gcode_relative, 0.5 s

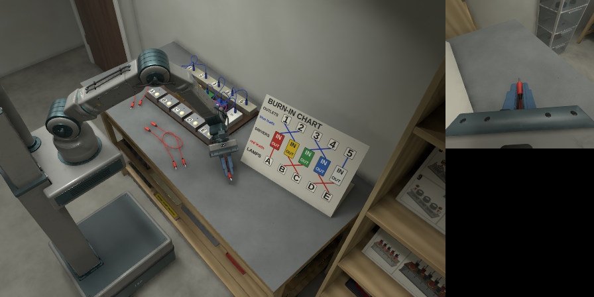R 444 -427 52, -34 -72 -60, -90 43 -1, 11. Base. Camera -138 -1042 1164, 44 49 -75, 74 -67 -1

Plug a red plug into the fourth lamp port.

G91 G1 X27.9 Y79.5 Z82.6 A18.9 B-9.5 C-6.8 S0.0
